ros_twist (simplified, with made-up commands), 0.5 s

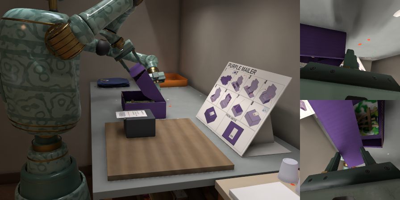R 444 33 1050, 59 -5 -81, -74 37 -56, 62. L 605 60 884, -8 -66 -75, 96 -25 11, 0. Base. Camera -115 -1203 1237, 45 85 -26, 89 -46 1

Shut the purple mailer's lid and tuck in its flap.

right_twist: {linear: {x: -0.035, y: 0.002, z: -0.002}, angular: {x: -0.05, y: -0.07, z: -0.05}}
right_gripper: {position: 0.060}
left_twist: {linear: {x: 0.013, y: 0.012, z: 0.003}, angular: {x: 0.01, y: -0.05, z: 0.02}}
left_gripper: {position: 0.000}
cmd_vel: {linear: {x: 0.000, y: 0.000}, angular: {z: 0.000}}
